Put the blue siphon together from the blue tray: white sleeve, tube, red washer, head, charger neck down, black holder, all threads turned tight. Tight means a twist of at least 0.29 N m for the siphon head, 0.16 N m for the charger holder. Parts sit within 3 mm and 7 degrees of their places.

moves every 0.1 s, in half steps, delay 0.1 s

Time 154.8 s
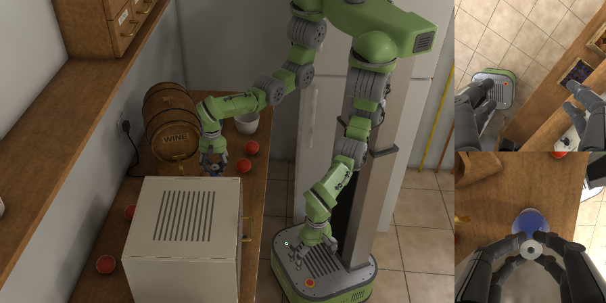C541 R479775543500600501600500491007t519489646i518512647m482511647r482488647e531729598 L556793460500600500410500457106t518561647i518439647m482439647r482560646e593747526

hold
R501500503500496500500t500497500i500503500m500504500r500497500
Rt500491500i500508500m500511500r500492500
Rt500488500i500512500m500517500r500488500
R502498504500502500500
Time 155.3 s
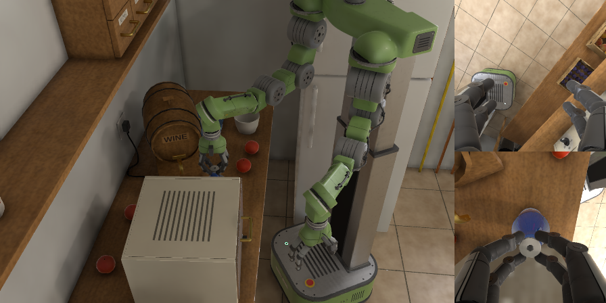C541 R479775543500600501600500493018t519483646i518516647m482517646r482484647e531729598 L556793460500600500410500457106t518561647i518439647m482439647r482560646e593747526

Rm500505500
R502498504500498500500m500499500
R501498503500498500500
R501498503499502502500
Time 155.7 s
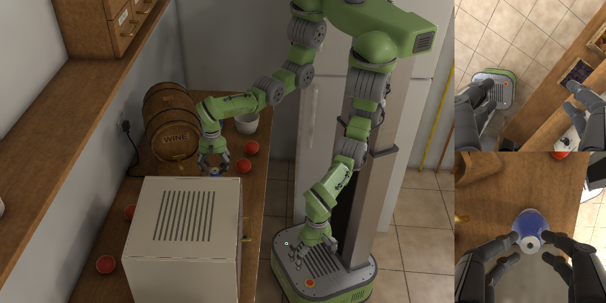C541 R479775544500600501600500493032t519476646i518524647m482525646r482476647e531729598 L556793460500600500410500457106t518561647i518439647m482439647r482560646e593747526

R501498503499502502500
R502492504498498499500
R500460507496500500500
R498426515492506502500
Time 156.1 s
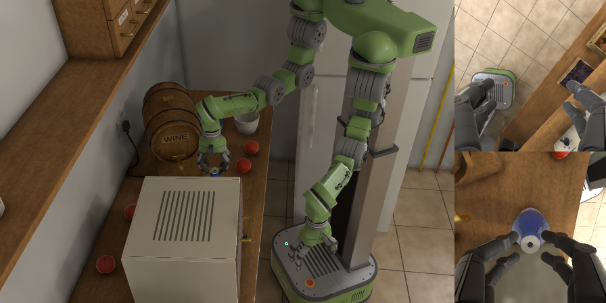C541 R479774544500600500600500493032t519476646i518524647m482524646r482476647e531729598 L556793460500600500410500457106t518561647i518439647m482439647r482560646e593747526

R494416529482514503500
R492426542473516505500
R490432550468518506500
R489436552465518506500e515514555 Le498498499
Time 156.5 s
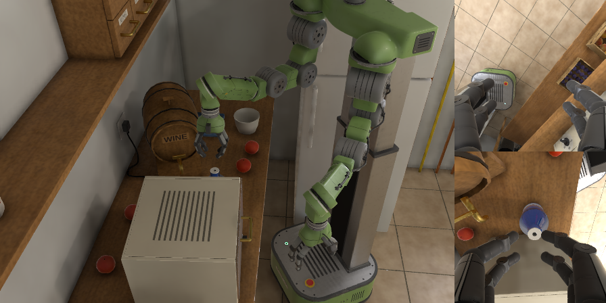C541 R477758549496599485599502483032t519476646i518524647m482524646r482476647e533724604 L556793460500600500410500457106t518561647i518439647m482439647r482560646e593747526

R487438551465518506500
R486440548466518505500
R486438548467516503500
R486440548467516503500
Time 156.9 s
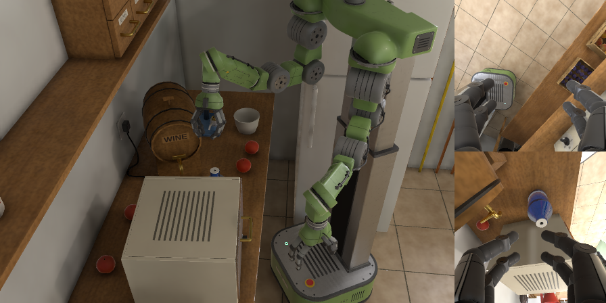C541 R474744558488592462595500470032t519476646i518524647m482524646r482476647e537727616 L556793460500600500410500457106t518561647i518439647m482439647r482560646e593747526

R486440548466516502500
R488440549464514501500
R488440549463514498500
R488442549463514498500
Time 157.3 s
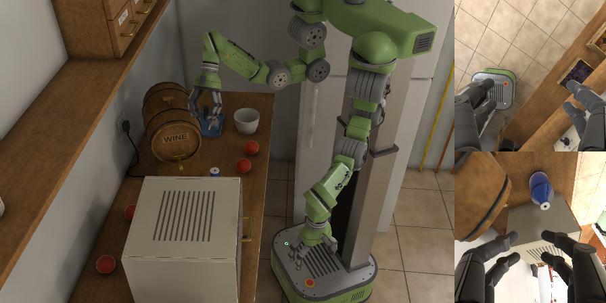C541 R471731568482579442592493461032t519476646i518524647m482524646r482476647e539729625 L556793460500600500410500457106t518561647i518439647m482439647r482560646e593747526

R488444554466516498500
R488452564469516497500
R493480583479520492500
R497508599491522487500
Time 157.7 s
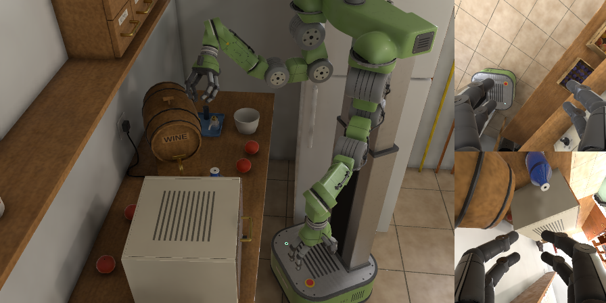C541 R468721579476564428586480454032t519476646i518524647m482524646r482476647e540731632 L556793460500600500410500457106t518561647i518439647m482439647r482560646e593747526

R500532606502522485500
R502546603510520485500
R503552601513520482500
R503554601515520484500
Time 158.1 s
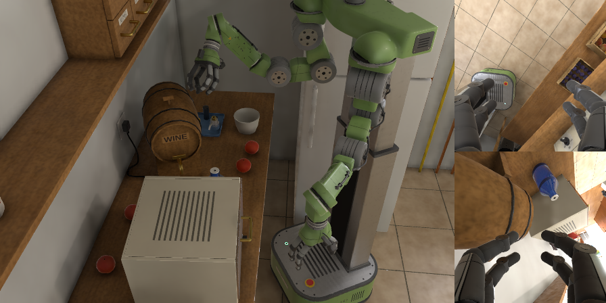C541 R468727600471568433576473441032t519476646i518524647m482524646r482476647e544734638 L556793460500600500410500457106t518561647i518439647m482439647r482560646e593747526

R502554603515522484500
R503554604515522484500
R503552604514522485500
R504552602514522485500
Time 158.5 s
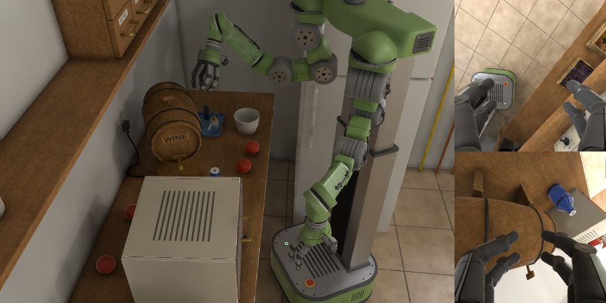C541 R468738622470577444562471427032t519476646i518524647m482524646r482476647e547735642 L556793460500600500410500457106t518561647i518439647m482439647r482560646e593747526

R504552602516522486500
R503552601515524488500
R503552601515524488500
R501552600515524488500
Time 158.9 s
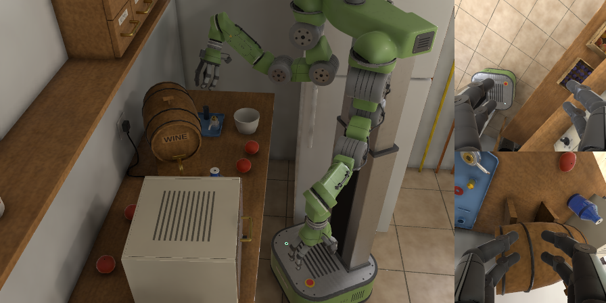C541 R468749643469584456547473416032t519476646i518524647m482524646r482476647e548736645 L556793460500600500410500457106t518561647i518439647m482439647r482560646e593747526

R495556598516524486500
R485562592517524485500
R471568581520524479500
R456572569523524479500e453508515
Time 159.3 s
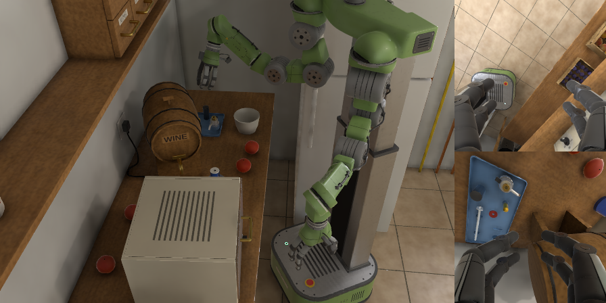C541 R466762663472591470529478407032t519476646i518524647m482524646r482476647e545739649 L556793460500600500410500457106t518561647i518439647m482439647r482560646e593747526

R447576559524524477500
R444578552525524478500
R440578550526524481500
R440576550528524482500
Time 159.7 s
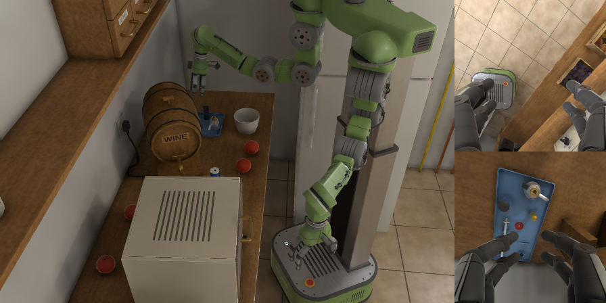C541 R455778676485598488510489401032t519476646i518524647m482524646r482476647e533741653 L556793460500600500410500457106t518561647i518439647m482439647r482560646e593747526

R440576550527524484500
R441576548528524485500
R446570544527522487500
R454558535524518489500
